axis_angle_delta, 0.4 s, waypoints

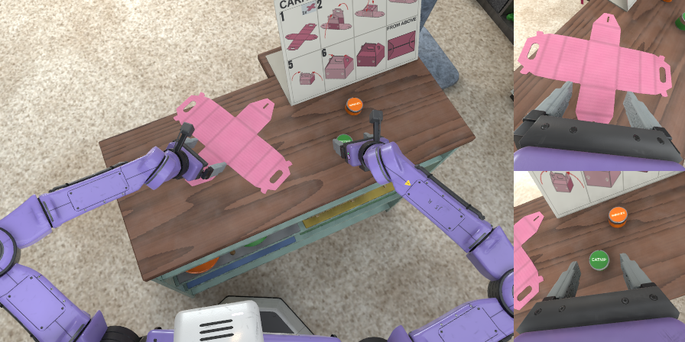R 601 -249 70, 61 17 -78, 26 -97 0, 73. L 556 129 53, 50 -41 -77, -64 -77 0, 94. Base. Camera 138 -26 1018, 36 2 -93, 4 -100 -1

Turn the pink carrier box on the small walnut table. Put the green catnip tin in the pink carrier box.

right position: 2.1 0.8 -4.7
left position: 0.0 -0.1 -3.4; rotation: 0.03 0.00 1.00 0.5
base: 0.0 0.0 0.0
